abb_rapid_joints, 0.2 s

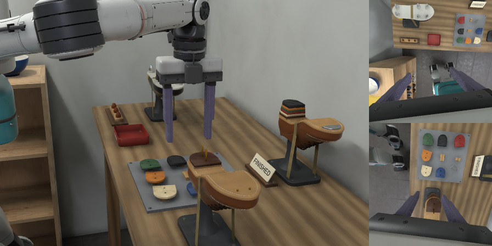R joints 122 66 -118 101 -78 89 -44, 443 -378 193, 1 0 -100, 97 -25 1, 72. L joints 153 35 -111 99 141 -101 59, 336 161 430, 0 0 -100, 0 -100 0, 128. Torso joints 348. Camera 29 -1131 531, 44 83 -34, 88 -47 2
T_ROB_R: MoveAbsJ [121.6,66.5,-117.5,101.1,-78.2,89.0,-44.1], vmax, fine, tool0;
T_ROB_R: g_MoveTo 72.3;
T_ROB_L: MoveAbsJ [152.9,35.2,-111.3,99.2,141.5,-101.1,59.3], vmax, fine, tool0;
T_ROB_L: g_MoveTo 128.0;
Set_torso [347.8];

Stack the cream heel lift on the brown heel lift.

T_ROB_R: MoveAbsJ [119.5,63.4,-120.6,105.5,-78.6,82.7,-35.2], vmax, fine, tool0;
T_ROB_L: MoveAbsJ [152.9,35.3,-111.3,99.3,141.5,-101.0,59.3], vmax, fine, tool0;
